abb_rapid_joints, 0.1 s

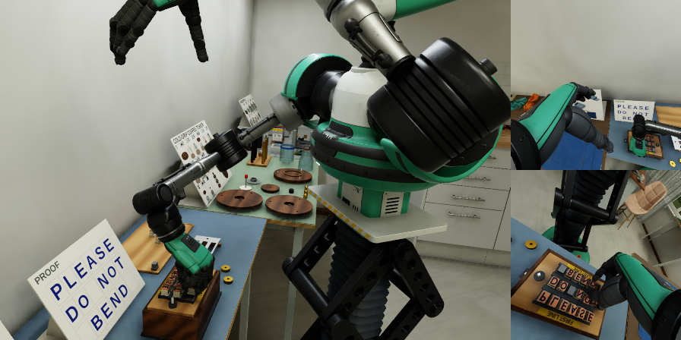R joints 51 22 -67 81 81 -93 -95, 382 -39 99, 9 -10 -99, -84 52 -13, 7, tips 15 32 124, 15 63 126, 7 45 63, -10 43 56, -22 41 51. L joints 102 43 -56 105 83 -95 68, 453 84 596, 0 -35 -94, -100 0 0, 96, tips 15 12 123, 21 -106 124, 4 -106 125, -13 -107 122, -28 -104 102. Torso joints 347. Base. Camera 524 677 611, -34 -89 -31, -94 34 6
T_ROB_R: MoveAbsJ [50.8,21.7,-67.0,80.9,81.0,-93.4,-94.8], vmax, fine, tool0;
T_ROB_R: g_MoveTo 7.1;
T_ROB_R: Set_thumb [15.3,31.8,123.5];
T_ROB_R: Set_index [15.4,63.2,125.6];
T_ROB_R: Set_middle [6.6,44.7,63.0];
T_ROB_R: Set_ring [-10.1,43.3,55.5];
T_ROB_R: Set_little [-21.9,41.5,50.6];
T_ROB_L: MoveAbsJ [102.5,42.8,-55.8,105.2,82.8,-95.0,68.0], vmax, fine, tool0;
T_ROB_L: g_MoveTo 96.0;
T_ROB_L: Set_thumb [15.1,12.0,123.1];
T_ROB_L: Set_index [21.1,-105.7,124.2];
T_ROB_L: Set_middle [4.0,-106.2,125.3];
T_ROB_L: Set_ring [-12.5,-106.9,121.5];
T_ROB_L: Set_little [-28.1,-104.4,102.2];
Set_torso [347.3];
Set_base [0.0,0.0,0.0];

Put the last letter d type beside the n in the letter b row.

T_ROB_R: MoveAbsJ [50.7,21.8,-67.0,81.0,81.0,-93.4,-94.8], vmax, fine, tool0;
T_ROB_R: g_MoveTo 10.8;
T_ROB_R: Set_thumb [15.3,28.0,124.5];
T_ROB_R: Set_index [15.6,62.8,125.3];
T_ROB_R: Set_ring [-10.2,43.6,55.3];
T_ROB_R: Set_little [-21.2,40.7,51.3];
T_ROB_L: MoveAbsJ [102.5,42.7,-55.8,105.1,82.8,-95.0,68.0], vmax, fine, tool0;
Set_base [0.0,-0.1,0.0];
